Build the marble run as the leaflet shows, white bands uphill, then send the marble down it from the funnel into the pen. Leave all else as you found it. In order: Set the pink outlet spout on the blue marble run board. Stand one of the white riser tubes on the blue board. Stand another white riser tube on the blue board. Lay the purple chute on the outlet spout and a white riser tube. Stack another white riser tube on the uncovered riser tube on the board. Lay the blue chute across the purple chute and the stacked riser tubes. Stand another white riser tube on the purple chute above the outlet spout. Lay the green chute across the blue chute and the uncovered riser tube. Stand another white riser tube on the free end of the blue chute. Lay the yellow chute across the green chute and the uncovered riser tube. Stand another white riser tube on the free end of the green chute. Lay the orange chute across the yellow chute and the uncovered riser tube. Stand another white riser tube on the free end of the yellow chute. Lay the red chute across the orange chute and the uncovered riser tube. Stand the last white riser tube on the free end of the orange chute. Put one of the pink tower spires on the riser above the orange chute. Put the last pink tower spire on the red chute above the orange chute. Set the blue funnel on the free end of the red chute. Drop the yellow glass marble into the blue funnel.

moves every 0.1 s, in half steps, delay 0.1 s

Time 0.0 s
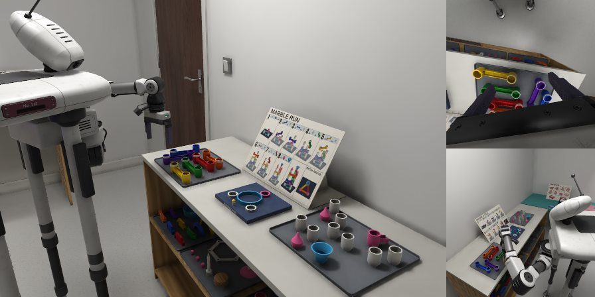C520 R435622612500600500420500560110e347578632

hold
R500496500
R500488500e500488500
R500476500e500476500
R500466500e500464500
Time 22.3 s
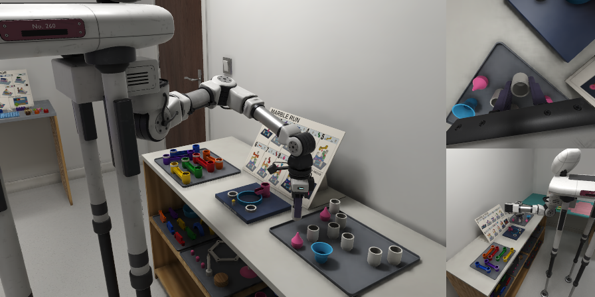C520 R560646506501600500510500599033e502561568

R426482572500488500500
R424484574500490502500
R424486574500490502500
R424486572500490502500
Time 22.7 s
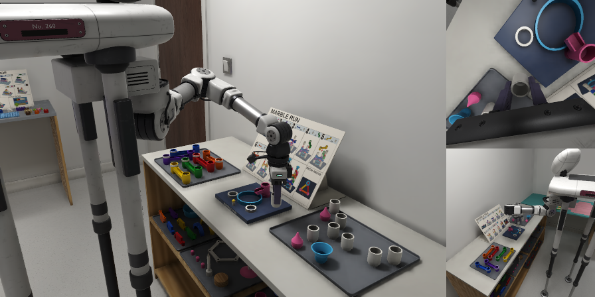C520 R545643521500600500502500600033e483555577

R424488572500488500500
R424488574500488500500
R424490574500490500500
R426494574500490502500
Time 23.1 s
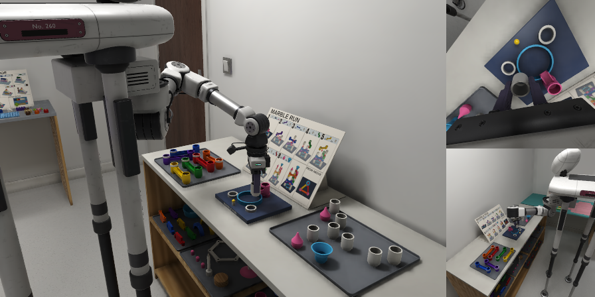C520 R529640536501600500494500600033e461550582

R428502572500490502500
R432508566500490500500e400498490
R447518549500492500500
R466526530
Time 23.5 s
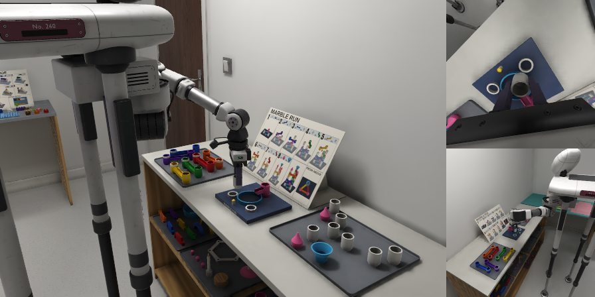C520 R514641550500600500487500599033e438547581

R485520515502498502500
hold
hold
hold
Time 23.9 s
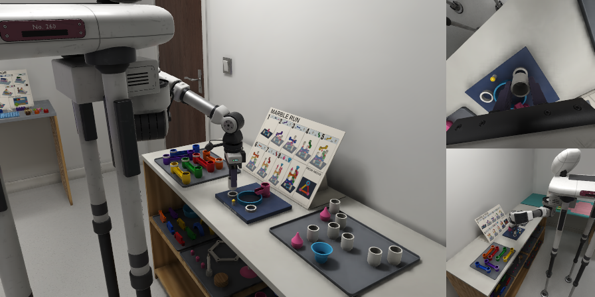C520 R511644553500600501486499599033e433548580

R502512500
R502524500
R502528500
R500522498
R500518500
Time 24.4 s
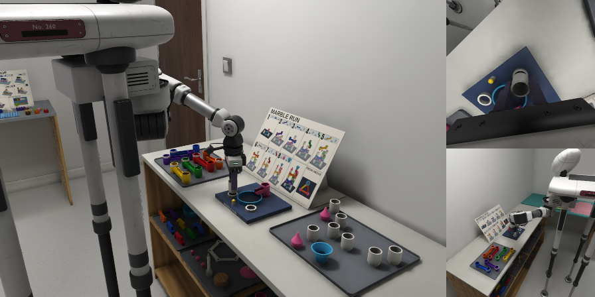C520 R511648553499600500486499599033e435551581

R500516500
hold
hold
hold
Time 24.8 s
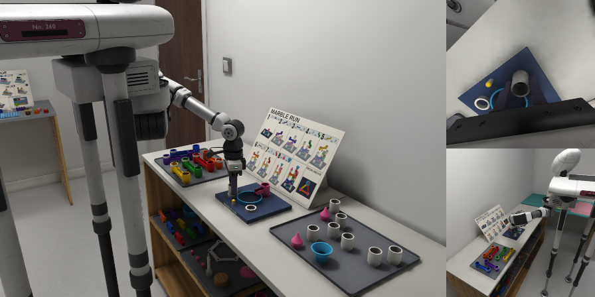C520 R511651553500600500486499599033e435553581

R500500500500500500519
hold
hold
hold
hold
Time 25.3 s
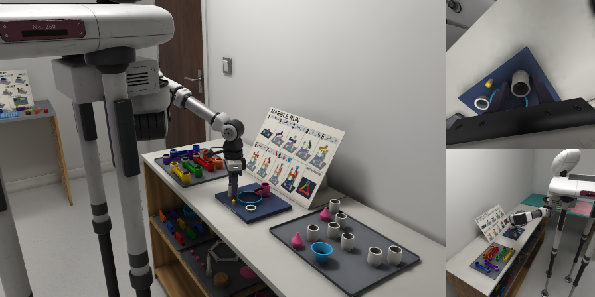C520 R511651553500600501486499599052e435553581

hold
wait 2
R500476500
R502450498
R513438487500496500500
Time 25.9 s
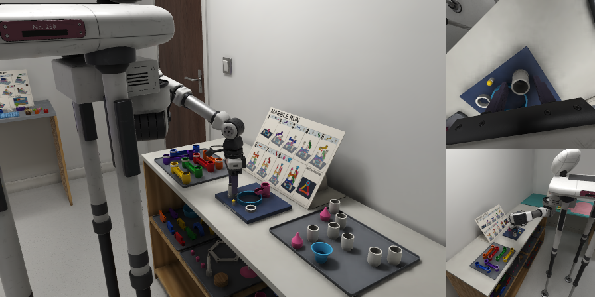C520 R511648553500600501486499599052e435552581

R526446469500490500500
R545460449500480500500
R562472430498472500500
R571484420500466500500
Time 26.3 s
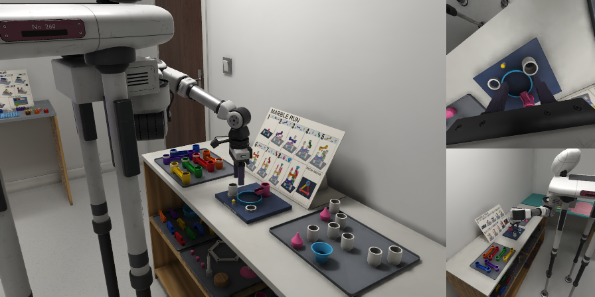C520 R518637545500600501476499597052e440546580

R573494418500464500500
R575502418500464500500
R573506416500466500500
R573508416500466500500
